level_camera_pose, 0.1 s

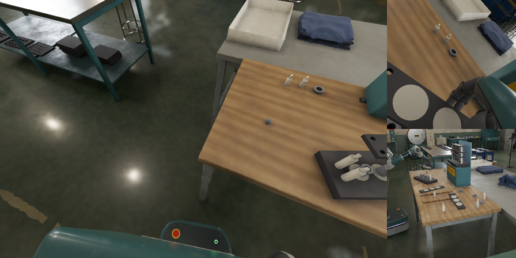R 540 339 179, -1 100 -4, 2 4 100, 54, tips 15 13 124, 24 81 125, 7 82 125, -10 43 56, -22 42 51. Base. Camera 504, 0 83 55, 100 0 0
R635585295499600496502504600054t500500500i500500500m500500500r500500500l500500500 B500500500

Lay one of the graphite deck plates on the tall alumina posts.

R637585293499600496502504600039t503532493i498483497m499484497
